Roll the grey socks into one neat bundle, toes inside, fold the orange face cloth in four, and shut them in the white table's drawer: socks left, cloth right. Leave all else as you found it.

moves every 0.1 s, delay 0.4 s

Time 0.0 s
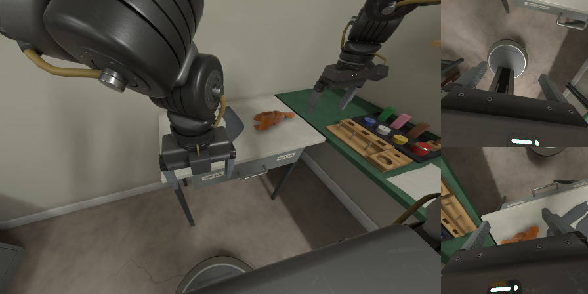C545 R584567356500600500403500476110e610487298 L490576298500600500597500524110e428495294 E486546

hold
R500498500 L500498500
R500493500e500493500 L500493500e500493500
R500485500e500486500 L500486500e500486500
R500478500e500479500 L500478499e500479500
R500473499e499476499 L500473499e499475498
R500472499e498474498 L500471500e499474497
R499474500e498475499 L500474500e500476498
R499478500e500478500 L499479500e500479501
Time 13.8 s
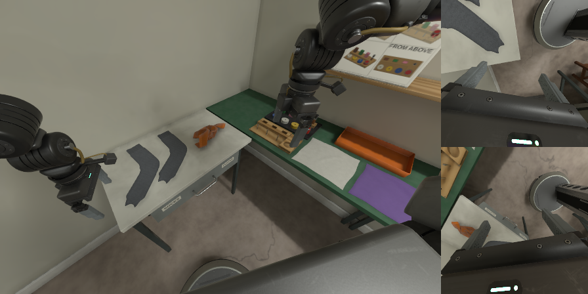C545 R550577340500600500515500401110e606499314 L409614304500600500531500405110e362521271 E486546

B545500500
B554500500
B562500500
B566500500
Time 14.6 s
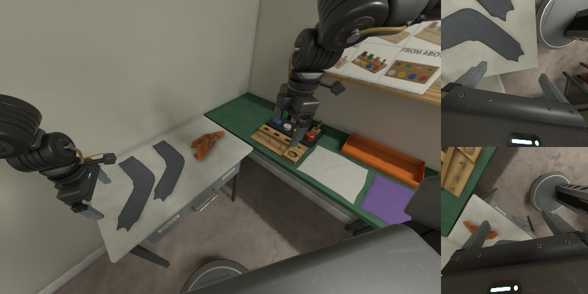C545 R549576340500600500515500401110e606498315 L409613304500600500532500405110e362521271 E486546

B550500500
B541500500
B529500500
B516500500
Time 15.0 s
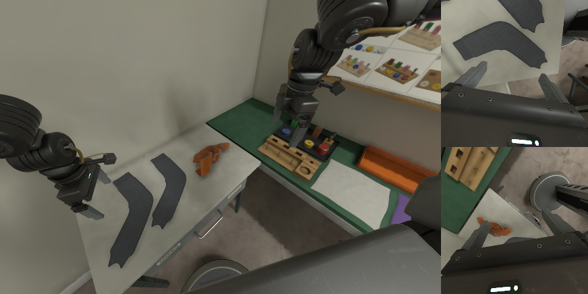C546 R549577340500600500515500401110e606498314 L409614304500600500532500405110e363521270 E486546

B505500503
B500500513
B499500528
L498500498 B499500544
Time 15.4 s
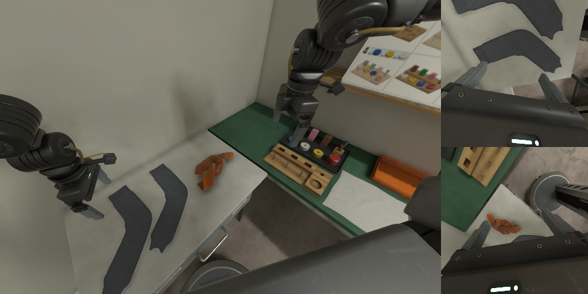C546 R549577340500600500515500401110e606498314 L409614304500600500532500405110e363521270 E486546

R496501502 B500500557
B500500567
L499500499 B500500574
R500499499500499500500 B500500576
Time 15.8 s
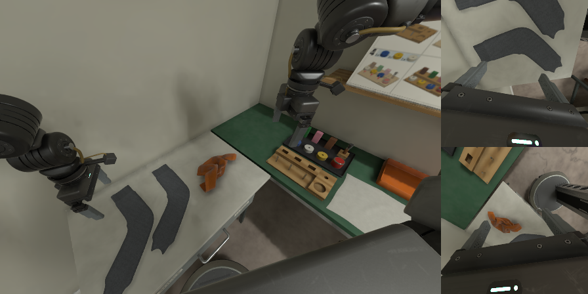C545 R549576341500600500515500401110e605499315 L409613304500600500532500405110e362521272 E486546

B500500577
R500500500 B500500574
B500500567
B500500557
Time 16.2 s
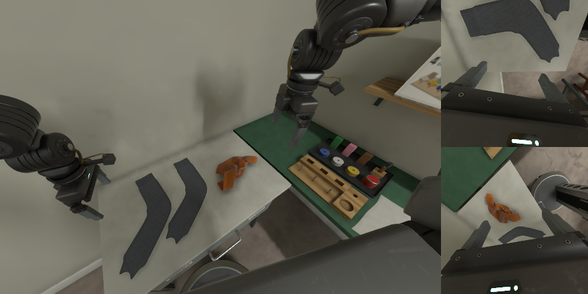C545 R549577340500600500515500401110e606498314 L409614303500600500532500405110e363521270 E486546

B500500545
R502499499 B500500531
R503500499 L502499501 B500500516
R503500500500501500500 L502500502
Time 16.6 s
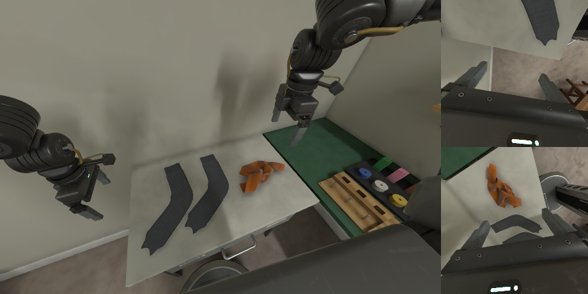C545 R549577341500600500516500401110e605498315 L409614303500600500532500405110e362522271 E486546

hold
L501500500
hold
hold
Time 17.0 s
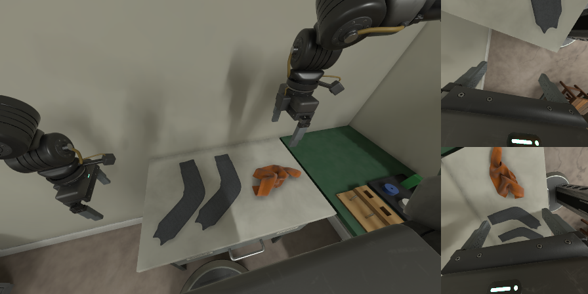C545 R549576341500600500516500401110e606498315 L409614304500600500532500405110e363522271 E486546

hold
hold
hold
E511507
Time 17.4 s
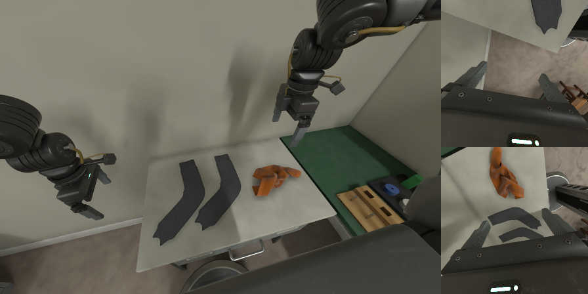C545 R549577341500600500515500401110e605498315 L409614304500600500532500405110e362522271 E486546

E532522
E552535
E557539
E542528
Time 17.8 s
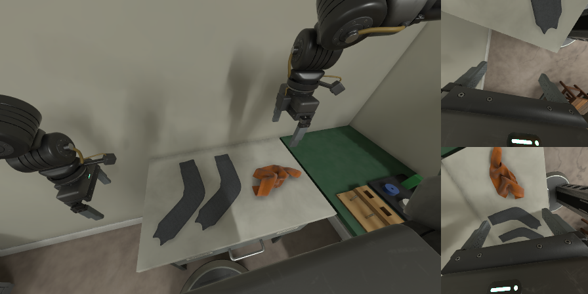C545 R549576341500600500515500401110e605498315 L409614304500600500532500405110e362522271 E486546

hold
hold
hold
hold
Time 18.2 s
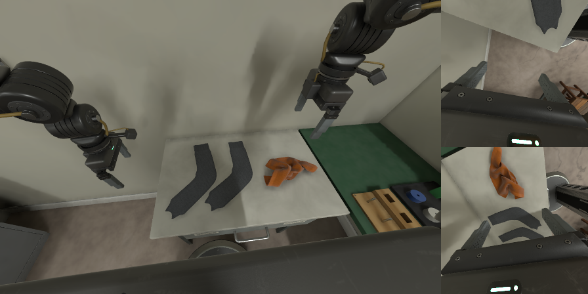C552 R566575333500600500499500400110e617497298 L421612319500600500517500401110e371520294 E495552

hold
hold
R489514517500499500460e484497514 L525502496500508500460
R478529534500498500460e470502531 L550505492500515500460
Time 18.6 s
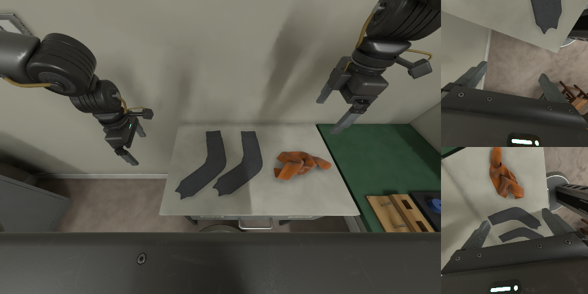C555 R574574328500600500491500400110e622496289 L429611325500600500509500400110e376519305 E500555

R471539546500498500460e464513544 L565507490500520500460
R471540548500498500460e466524546 L566508491500521500460
R471539547500498500460e464526544 L566507490500521500460
R470538544501498500460e462526540 L565506488500520500460
R469537543501498501469e460526536 L565505487500520500500
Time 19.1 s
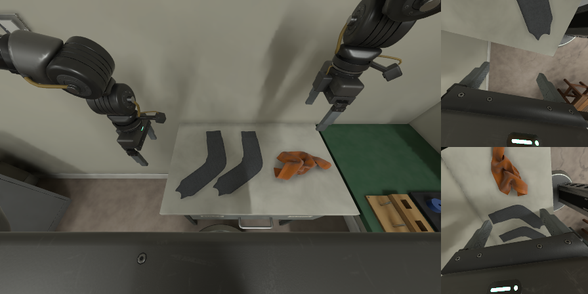C554 R569580336500600500493500400095e617495296 L441612324500600500496500400093e384518311 E500555

R469538545 L565506488500521499500
R470539546501498500500 L566507489499520499500
R471541546501498500500 L565508490499520499500
R471544542501498500500 L564512489500520500500e567509502
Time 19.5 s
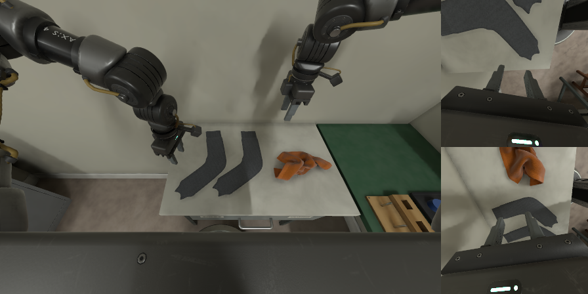C555 R557596353500600499495499400037e602505312 L466615319499600501469500405036e409517323 E500555

R475548536501498500500 L559519489500521500500e564514499
R482554527501498500500e469552518 L546535491500520500500e553526500
R488561518501498500500e480556514 L531551495500519499500e539539503
R494566509e488554510 L515562498500514499500
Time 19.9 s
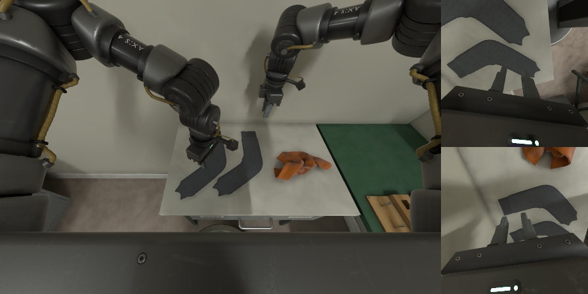C555 R545611371500600499498499400028e584517324 L492618315500600500444499417032e436519327 E500555

R497562504e491547506 L505561501501508499500
R499541500e497533503 L499541500501503499500
R499517499 L498517500
hold
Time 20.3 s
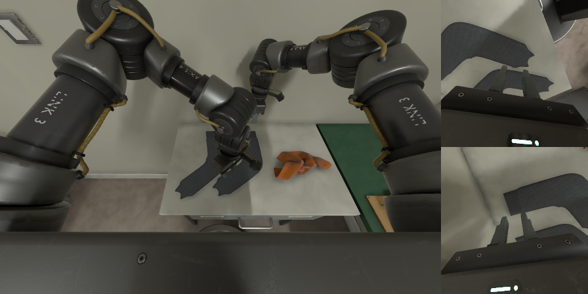C555 R539633381500600499500499400028e571536332 L508633312499600499424499435032e458529328 E500555

L499500499500500500500
hold
hold
R501515501 L500515501500501500500
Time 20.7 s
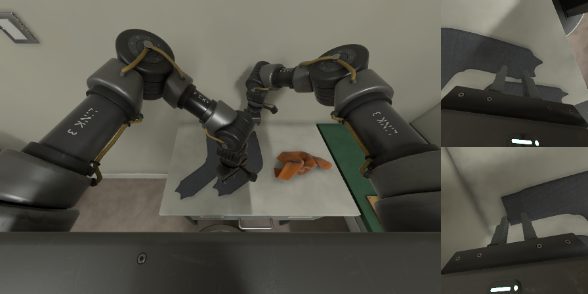C555 R539646381500600500500500400028e568549333 L509646312500600500421500439032e462541329 E500555

R501528501 L500528500e501529502
R500532500e494529499 L500531500e499537503
R499522501500500501486e497517499 L500522501500500500484e498528501
R500512497e504511499 L503511503e501514500
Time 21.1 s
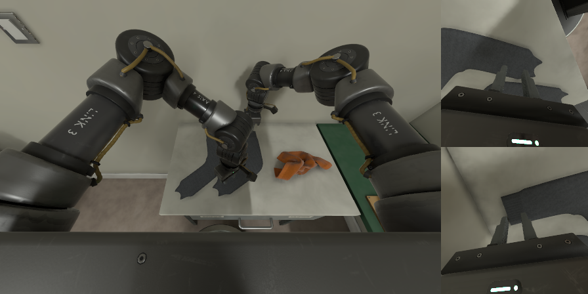C555 R539646381500600500500500400028e568549333 L509647312500600500421500439032e462542329 E500555

R500503493500500500472 L506503504501500500469
R501502490 L508502505
R501502492 L508501506
R500502495500500500500
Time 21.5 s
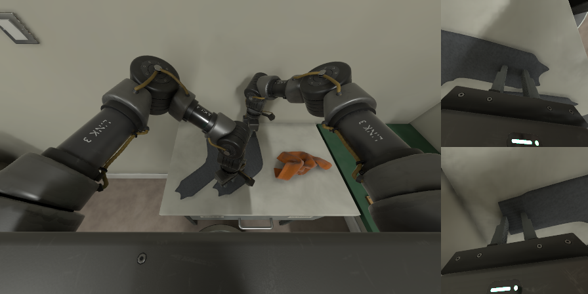C555 R539657381500600500500500400028e566557333 L509657312500600500420500440024e462553329 E500555

hold
L501501501
R500499499 L500499501
R497484501 L497484502
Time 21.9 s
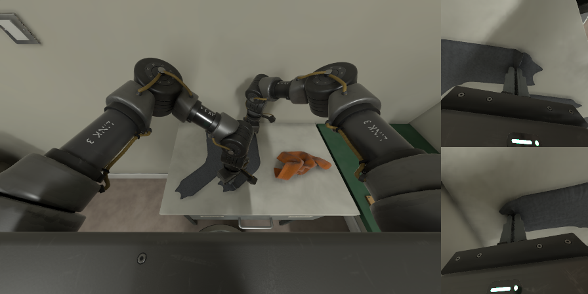C555 R539657378500600500500500400004e569558333 L512657314500600500420500440003e463554330 E500555

R494467503 L494467504
R491454504 L492454504
R491456502 L491456503
R494470501 L494471502
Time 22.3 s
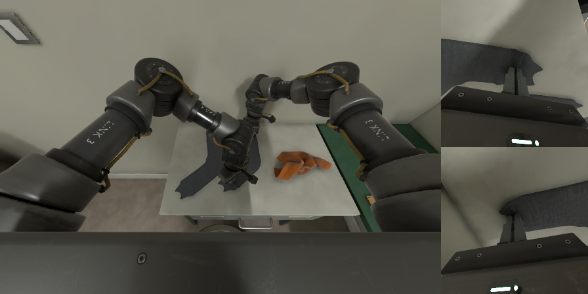C555 R539657378500600500500500400004e570557333 L512657314500600500420500440003e464554329 E500555

R498488501
hold
L501500500
hold
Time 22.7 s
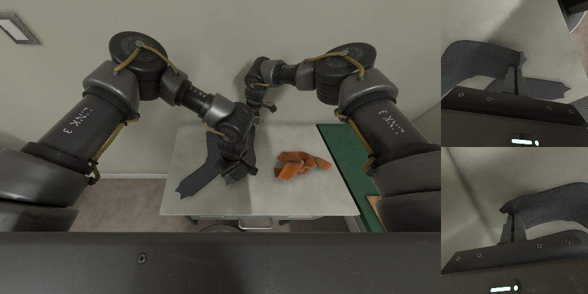C555 R536641379500600500500500400004e570548334 L509641316500600501420501440003e459543330 E500555

hold
hold
hold
R497500501 L498501501500500499500
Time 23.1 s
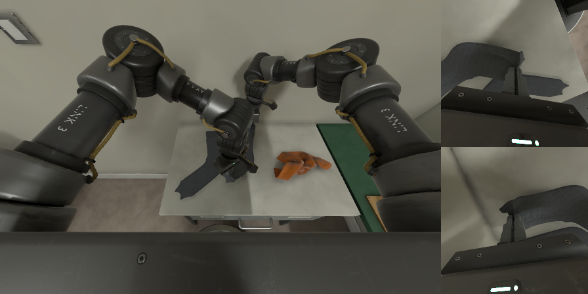C555 R535640379500600500500500400004e569546333 L509639316500600500420500440003e457540330 E500555

R481498501501499502500 L485499503504499495500
R462497501502497504500 L471497505509497490500e458496507
R448496501503495505500 L461496507512495486500e444496507
R445496501504495505500 L459496507512495485500
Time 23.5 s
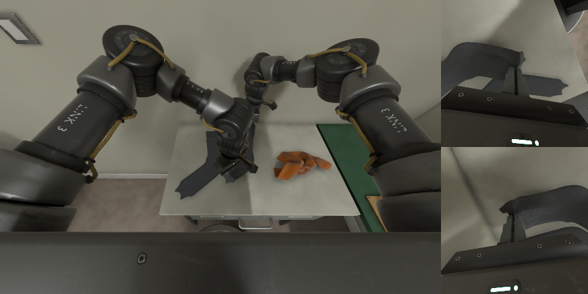C555 R535640379500600500500500400004e569546333 L509639316500600500420500440003e458540330 E500555

R447495501504495505500 L460496507512495485500
R451498501503496505500 L463498506511495486500
R462506500502497503500 L472508501507497491500
R472515499 L479518496
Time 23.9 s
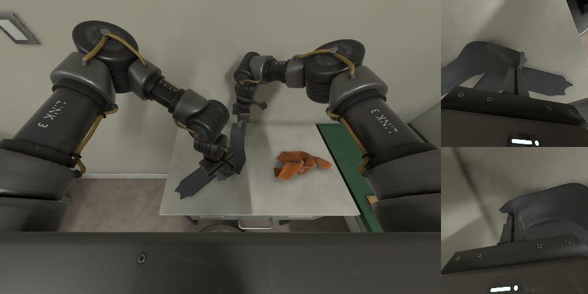C555 R521638380495600503505503400004e563547333 L498638318513598512424518437003e444539332 E500555

R480521499 L484523492499500501500
R483523499 L484522491497500504500
R483523498 L482520490492500510500
R482523498 L479519489487500515500
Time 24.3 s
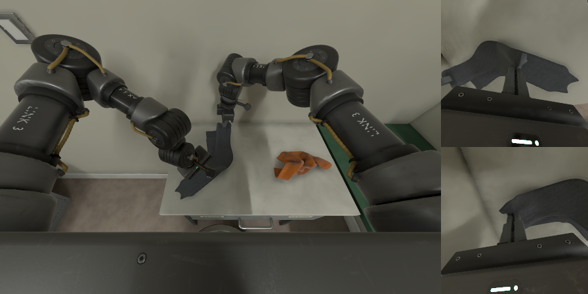C555 R504639380490599506509507401004e551549332 L485639320528593525432537437003e421544332 E500555

R483523498 L478518489483499518500
R486523499500500500525 L480517489483499518525
R491516499 L487511493489500512500
Le508498501
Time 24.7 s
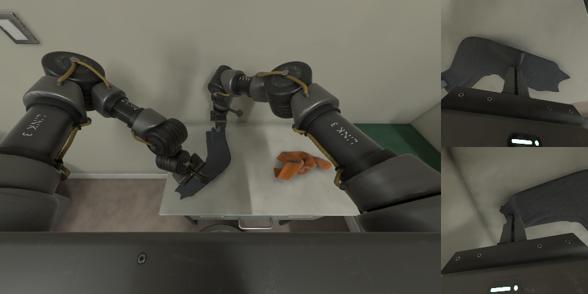C555 R496648379490599506509507401004e542556330 L478648316520596518429527435003e418551332 E500555

L499500499499500501500
hold
hold
hold
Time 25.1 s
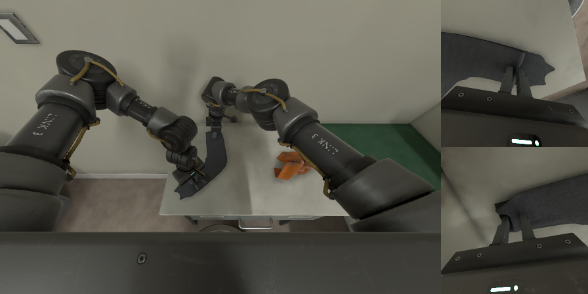C555 R491655379490599506509507401029e532564326 L471654312501600500427501432018e424551333 E500555

hold
hold
hold
hold
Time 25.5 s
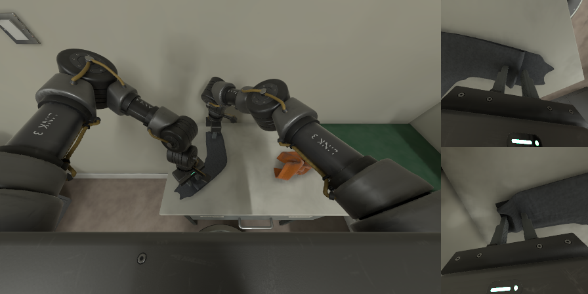C555 R491655379490599506509507401029e532564327 L471654312500600500427500432028e424551333 E500555

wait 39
R501496500500500500516 L500498500
R505475498e519474509 L500488500
R513453495 L499476499
R530447487 L497469496
R545457479500501500500 L493471492
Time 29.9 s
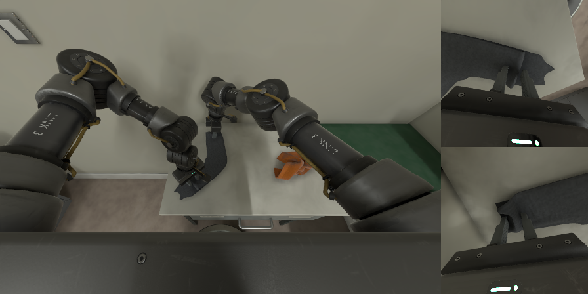C555 R491655379490599506509507401029e532564327 L471654312500600500427500432028e424551333 E500555

R558472474499503499500 L486481486
R563483473498504499500 L480491482
R564490472497505499500e569486497 L476499479
R564490471497506498500e567486492 L476502479
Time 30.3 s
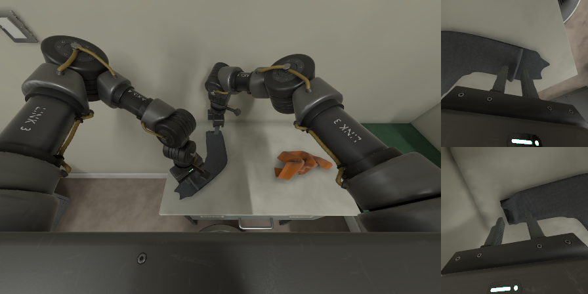C555 R496641377490599506509507401045e545550331 L471645312500600500427500432028e424543332 E500555

R565490470498506498500e565486487 L485502485
R566491469498505498500
R566491470498505498500
R565491471498506498500
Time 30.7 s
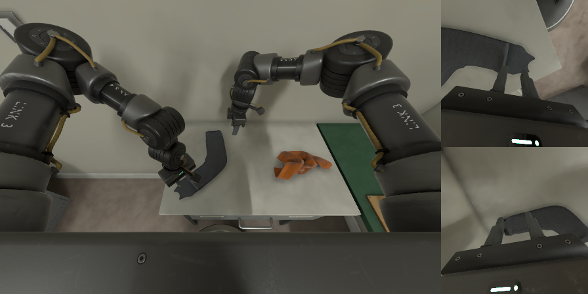C555 R519633367491599505504506400045e574542332 L464641306500600500427500432028e418540331 E500555

R565491471498506497500
R564490471497506497500e553491469
R564490471497505497500e552491465
R564490471498505498500e549491461
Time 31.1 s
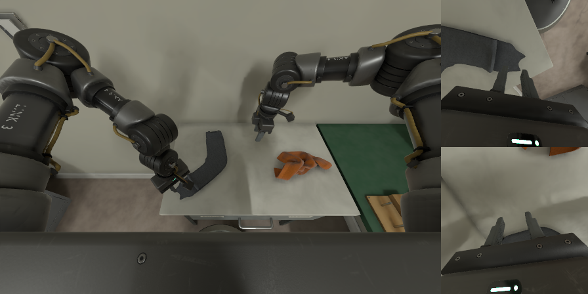C555 R544630356494600504497504400045e599538326 L460642302500600500427500432028e416541331 E500555

R565491471498505498500e546492458
R560491473498505498500e540489458 L500499500
R539494481499504498500e524492472
R515497492
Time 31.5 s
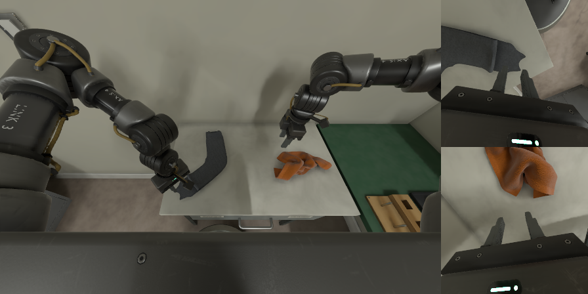C555 R569626345497600502489502401045e620535314 L460642302500600500427500432028e416542331 E500555

hold
hold
hold
hold
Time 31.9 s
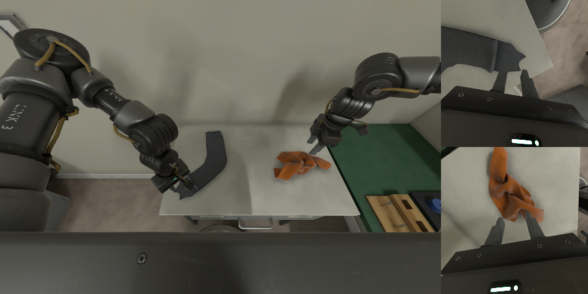C555 R591623334499600500483500401045e635532299 L460642302500600500427500432028e416541331 E500555

hold
R501500500 L500500499
hold
hold
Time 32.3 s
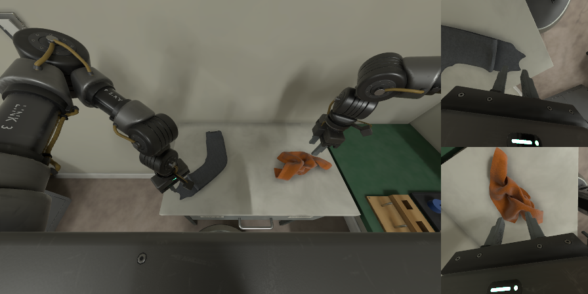C555 R592623334500600500483500402045e636532298 L460642302500600500427500432028e416541331 E500555

hold
L506508504502501498540
L511517510504501496540
L513523513505501495540e501523502
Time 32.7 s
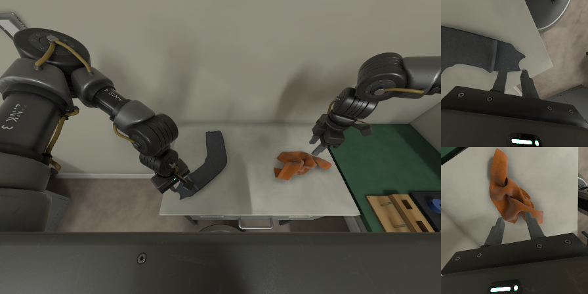C555 R592623334500600500483500402045e636532299 L460642302500600500427500432028e416541331 E500555

L512523513505501495530
L510525510
L508525507502500498475
L504517504
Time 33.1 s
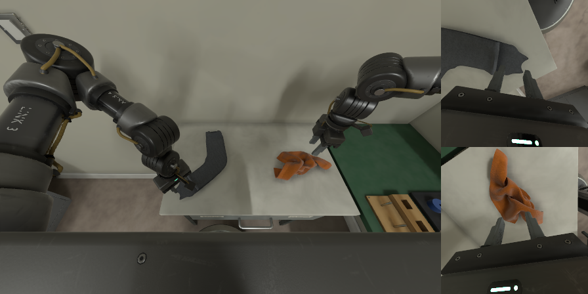C555 R592623334500600500483500402045e636532299 L462645304503600502426503432047e416545332 E500555

L502508501500500499460
L500502500500500500460
L500501500500500500460
L500502500500500500460
